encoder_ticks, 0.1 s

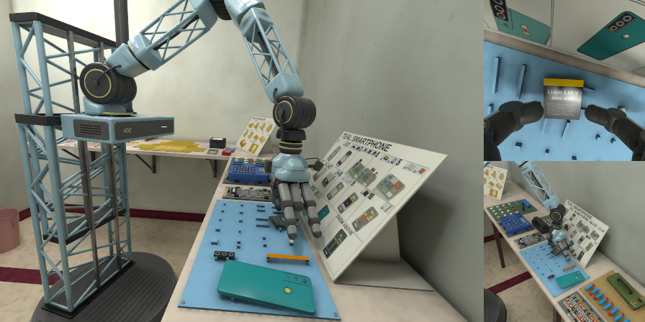R joints -12 49 -27 104 36 36 27, 715 -86 36, 1 0 -100, 45 -89 0, 52, tips 0 -39 161, 30 125 157, 0 37 163, -30 124 157. Torso joints 531. Camera 740 -684 314, -25 94 -22, 96 27 6
1906,2604,1744,3230,2456,2453,2354,52,0,-39,161,30,125,157,0,37,163,-30,124,157,531

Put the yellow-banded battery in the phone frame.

1907,2606,1746,3230,2457,2449,2354,52,0,-38,160,30,125,157,0,37,163,-30,124,157,531
